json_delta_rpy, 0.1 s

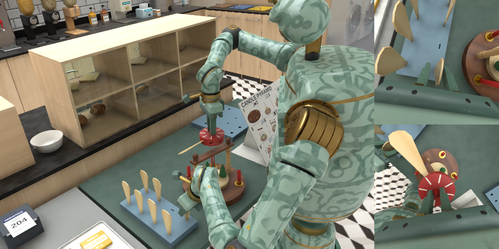R 362 -98 267, 1 1 -100, 54 -84 0, 17. L 413 121 72, 43 -24 -87, -49 -87 0, 30. Base. Camera 129 901 853, 27 -84 -48, -96 -27 -7

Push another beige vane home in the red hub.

{"right": {"grip": 0.00}}
